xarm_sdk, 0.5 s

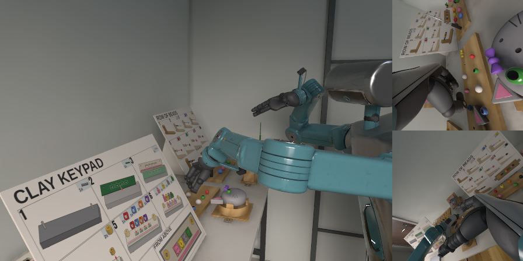R 478 -127 312, 30 95 -12, 86 -32 -39, 96, tips 15 -12 123, 21 106 124, 4 106 125. L 710 82 56, 44 25 -86, -51 86 -1, 7, tips 17 -31 106, 18 -62 108, 7 -44 74. Camera 451 915 408, 27 -95 -18, -96 -27 0
right.set_servo_cartesian([478.0, -126.8, 312.5, -106.7, -66.2, -2.4])
right.set_gripper_position(850)
right.move_thumb(15.0, -12.0, 123.1)
right.move_index(21.2, 105.6, 124.3)
right.move_middle(4.0, 106.3, 125.3)
left.set_servo_cartesian([709.7, 82.1, 55.9, -179.5, 30.7, -149.3])
left.set_gripper_position(61)
left.move_thumb(17.4, -31.0, 106.2)
left.move_index(18.1, -62.2, 107.6)
left.move_middle(6.6, -43.6, 73.8)

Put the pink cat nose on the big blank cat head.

right.set_servo_cartesian([478.0, -126.8, 312.5, -106.6, -66.4, -2.4])
left.set_servo_cartesian([737.5, 82.3, 36.0, -179.6, 31.6, -137.7])
left.set_gripper_position(60)
left.move_thumb(17.4, -31.6, 106.4)
left.move_index(17.3, -62.5, 107.9)
left.move_middle(6.6, -43.7, 73.9)
